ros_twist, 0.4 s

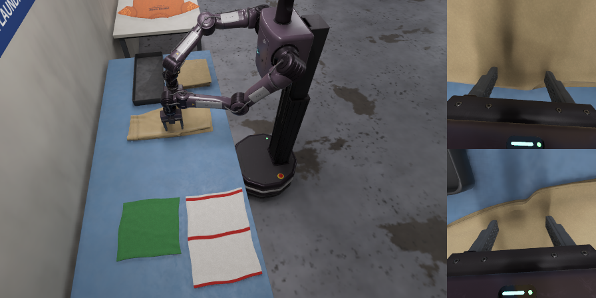R 602 -101 41, 0 0 -100, -100 2 0, 79. L 625 95 38, 0 0 -100, -100 1 0, 78. Base. Camera 517 1087 1105, -10 -60 -80, -99 17 0

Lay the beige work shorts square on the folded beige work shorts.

right_twist: {linear: {x: 0.022, y: 0.007, z: -0.038}, angular: {x: 0.00, y: 0.00, z: -0.08}}
right_gripper: {position: 0.076}
left_twist: {linear: {x: -0.005, y: -0.004, z: -0.032}, angular: {x: 0.00, y: -0.01, z: -0.08}}
left_gripper: {position: 0.075}
cmd_vel: {linear: {x: 0.000, y: 0.000}, angular: {z: 0.000}}
